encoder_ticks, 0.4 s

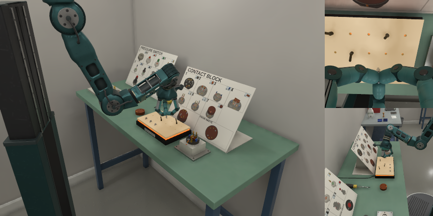R joints -14 13 104 41 -103 117, 426 162 100, 0 1 -100, 5 -100 -1, 0, tips 0 -8 136, 7 4 136, -8 4 135. Torso joints 811. Base. Camera 288 -900 650, 10 90 -43, 99 -11 -1
1884,2198,3232,2512,871,3375,0,0,-8,136,7,4,136,-8,4,135,811,0,0,2048

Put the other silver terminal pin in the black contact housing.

2053,2254,3151,2538,791,3239,0,0,-2,131,-3,-2,129,0,-1,129,811,0,0,2048
